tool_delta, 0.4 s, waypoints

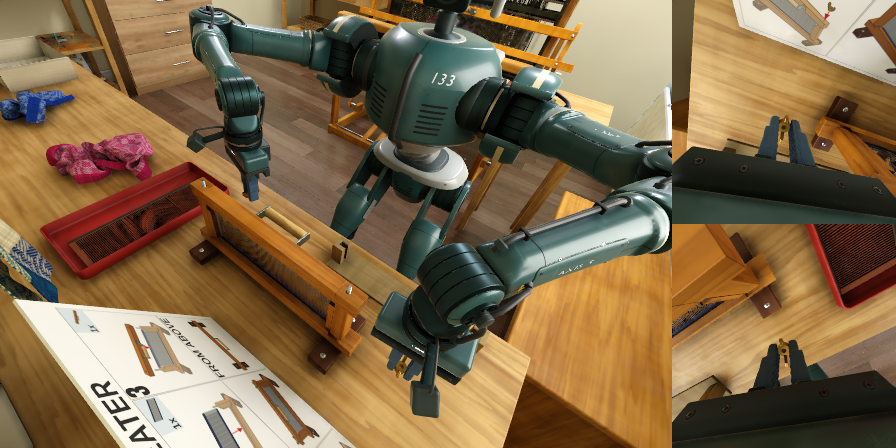R -144 444 516, 0 100 0, -56 -1 83, 15. L 137 444 162, -1 100 -1, -86 -1 52, 15. Base. Camera 537, 7 71 70, 100 -9 0

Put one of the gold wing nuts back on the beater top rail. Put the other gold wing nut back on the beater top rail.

R541489359499500494485 L495548358500500510486 B500500500
